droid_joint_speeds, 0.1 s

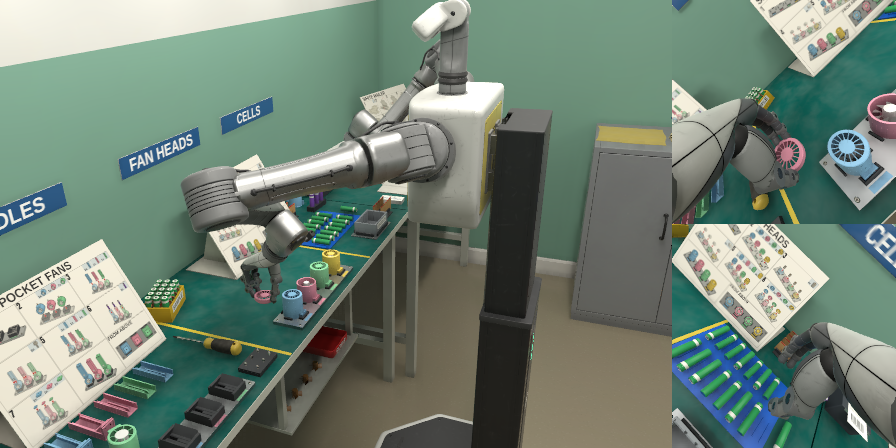R joints 75 92 -120 107 30 -7 68, 573 -499 168, 1 0 -100, 96 26 1, 56, tips 13 15 134, 25 87 136, 7 87 136, -11 43 71. L joints 68 64 -95 128 -154 60 -90, 473 197 105, 0 0 -100, -98 21 0, 45, tips 14 -20 134, 26 -82 135, 7 -81 135, -11 -47 60. Torso joints 821. Base. Camera -234 1318 863, 37 -84 -40, -92 -39 -4

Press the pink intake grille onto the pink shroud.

[-0.08, -0.01, 0.07, -0.01, -0.04, 0.00, 0.03, 0.46, 0.000, 0.000, 0.000, 0.000, 0.000, 0.000, 0.000, 0.000, 0.000, 0.000, 0.000, 0.000, 0.17, -0.52, -0.11, -0.02, 0.00, -0.20, -0.43, 0.71, 0.000, 0.000, 0.000, 0.000, 0.000, 0.000, 0.000, 0.000, 0.000, 0.000, 0.000, 0.000, 0.011, 0.000, 0.000, 0.00]
